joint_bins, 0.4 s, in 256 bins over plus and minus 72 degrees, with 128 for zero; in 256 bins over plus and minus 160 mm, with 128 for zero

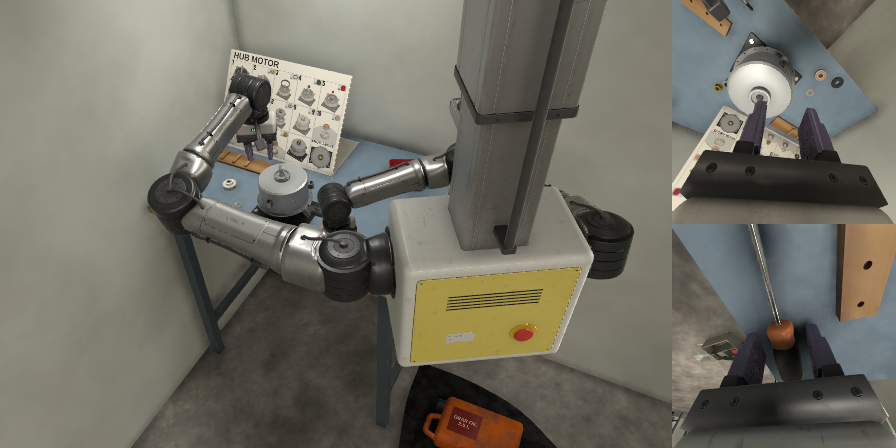R joints 80 -19 -102 77 85 -82 -136, 357 226 824, -4 -5 -100, 80 -59 0, 50. L joints 92 63 -77 97 92 -104 32, 516 407 1049, 0 0 -100, 3 100 0, 40. Torso joints 272. Base. Camera -668 272 1922, 72 -3 -69, -8 -100 -4

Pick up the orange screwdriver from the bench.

127 128 127 127 127 129 128 136 128 128 128 128 128 128 128 107 128 128 128 128
